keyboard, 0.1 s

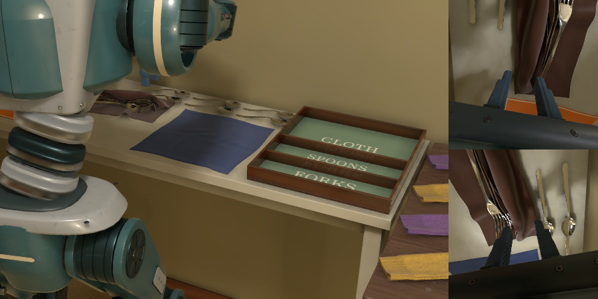R -183 645 1616, 1 100 0, 42 0 91, 35. L -300 652 1660, 0 100 0, -43 -1 -90, 35. Base. Camera 719, 0 46 89, 100 -1 0

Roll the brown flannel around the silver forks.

R> r6 s1 L> a1 r6 s1
